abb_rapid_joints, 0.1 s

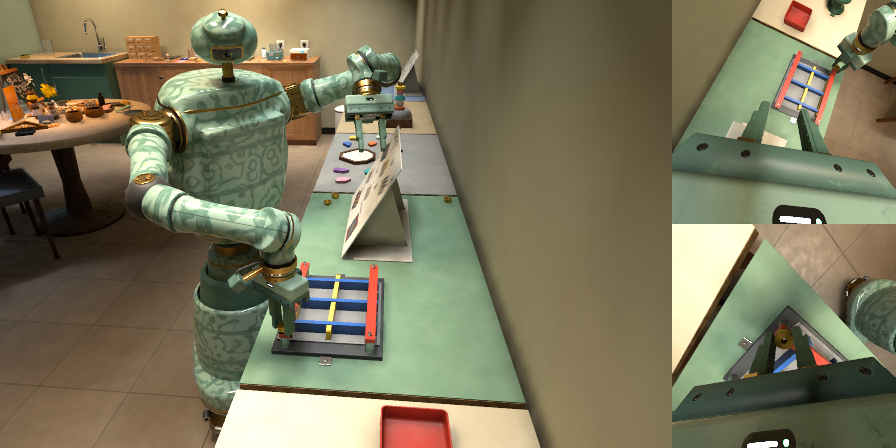R joints 89 36 -82 60 -132 106 79, 624 -315 66, 0 -1 -100, -100 -1 0, 25. L joints 121 35 -89 103 -110 75 10, 557 48 332, 47 -43 -77, -67 -74 0, 40. Torso joints 280. Base. Camera 1193 -776 652, -60 66 -45, 74 67 -2
T_ROB_R: MoveAbsJ [89.1,35.8,-81.6,59.8,-132.5,105.9,79.2], vmax, fine, tool0;
T_ROB_R: g_MoveTo 24.6;
T_ROB_L: MoveAbsJ [121.2,34.6,-88.8,103.0,-110.2,75.4,9.8], vmax, fine, tool0;
T_ROB_L: g_MoveTo 40.2;
Set_torso [280.2];
Set_base [0.0,0.0,0.0];

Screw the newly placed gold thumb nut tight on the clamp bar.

T_ROB_R: MoveAbsJ [86.9,35.6,-77.2,60.5,-136.9,108.8,104.6], vmax, fine, tool0;
T_ROB_R: g_MoveTo 18.6;
T_ROB_L: MoveAbsJ [121.2,34.8,-88.8,103.2,-110.2,75.4,9.9], vmax, fine, tool0;
Set_base [0.0,0.1,0.0];
